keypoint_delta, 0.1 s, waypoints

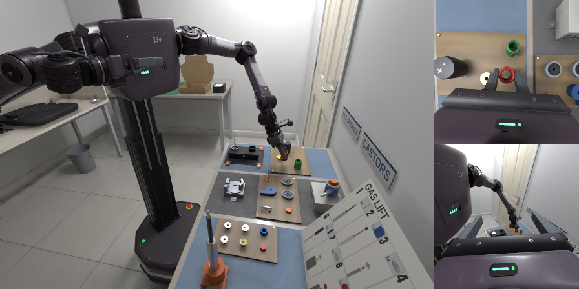R -204 89 632, 67 7 74, 73 -23 -64, 110. L 303 586 904, 43 89 -14, -32 0 -95, 33. Base. Camera 658, -3 49 87, 100 6 0

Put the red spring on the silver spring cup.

R499500500501500501501500501 L468472519499502509495501491 B500500500
